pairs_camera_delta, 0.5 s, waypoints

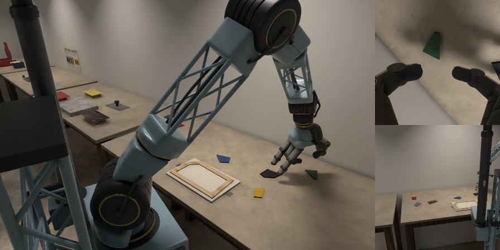R 478 137 1061, 31 78 55, -94 33 6, 46, tips 0 -36 158, 30 125 157, 0 33 160, -30 124 157. Base. Camera 641, -3 -92 -40

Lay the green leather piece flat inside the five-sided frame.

position x=+15 y=-1 z=+3 rotation rx=-0.7 ry=-1.5 rz=-1.8 grip=+1 thumb thumb_x=+0 thumb_y=+0 thumb_z=+0 index index_x=+0 index_y=+1 index_z=+0 middle middle_x=+0 middle_y=+0 middle_z=+0 ring ring_x=+0 ring_y=+0 ring_z=+0 | base forward=+0 left=+0 turn_left=+0.0
